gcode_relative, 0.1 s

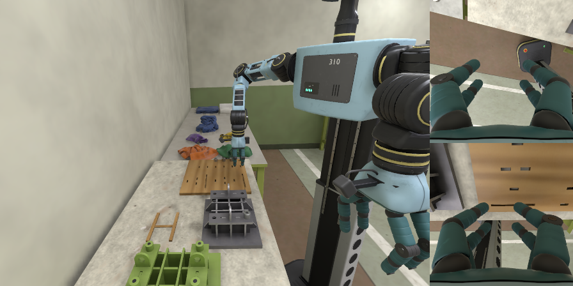R 258 -310 131, -1 0 -100, -44 -90 0, 36, tips 18 -26 131, 19 26 131, -19 25 131, -19 -25 131. L 422 378 312, 0 0 -100, -24 -97 0, 63, tips 19 39 131, 19 -40 131, -19 -40 131, -19 40 131. Base. Camera 757 512 583, -39 -85 -35, -90 43 -3

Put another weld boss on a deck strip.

T1 G91 G1 X-10.1 Y-21.6 Z-1.8 A0.0 B0.0 C0.0 S36.6
T2 G91 G1 X0.0 Y0.0 Z0.0 A0.0 B0.0 C0.0 S62.7
